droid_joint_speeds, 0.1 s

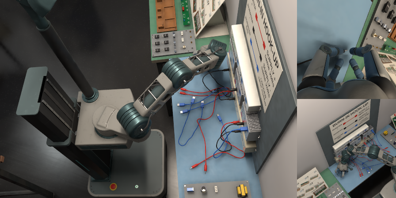R joints 22 -58 56 64 -41 45 1, 528 379 42, -19 43 -88, 40 85 33, 32, tips 0 -25 158, 26 0 157, 0 26 157, -26 0 158. Torso joints 528. Base. Camera 469 -579 1377, -15 48 -87, 99 3 -16

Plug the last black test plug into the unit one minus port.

[0.06, -0.03, 0.11, 0.06, 0.02, -0.18, -0.11, 0.80, 0.000, 0.000, 0.000, 0.000, 0.000, 0.000, 0.000, 0.000, 0.000, 0.000, 0.000, 0.000, -0.001, 0.000, 0.000, 0.00]
